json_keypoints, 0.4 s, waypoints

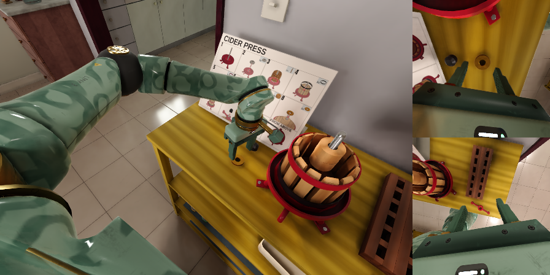R 443 -328 1132, 25 8 -97, 28 -96 -1, 66. L 510 156 852, -1 0 -100, -91 40 1, 58. Base. Camera 147 43 1330, 55 37 -75, 55 -83 0
{"right": {"points": [413.4, -336.9, 1248.0, 431.2, -286.3, 1132.4, 455.0, -369.0, 1131.8]}, "left": {"points": [510.7, 156.2, 971.6, 474.3, 171.8, 851.8, 545.6, 140.3, 851.4]}, "base": [0.0, 0.0, 0.000]}

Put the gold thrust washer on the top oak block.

{"right": {"points": [413.5, -336.7, 1248.0, 431.3, -286.1, 1132.4, 455.1, -368.8, 1131.8]}, "left": {"points": [507.9, 158.2, 930.4, 471.5, 173.8, 810.7, 542.8, 142.3, 810.2]}}
